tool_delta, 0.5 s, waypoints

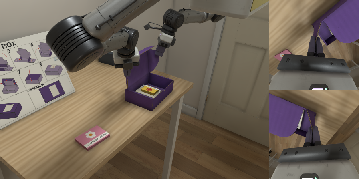R 139 438 1107, -30 95 -6, 3 7 100, 2. L -12 439 890, 4 94 33, 98 -10 19, 1. Base. Camera 1408, 2 51 86, 100 -5 0

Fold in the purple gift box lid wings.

R474457514467536547502 L485556519547535433502 B500500500
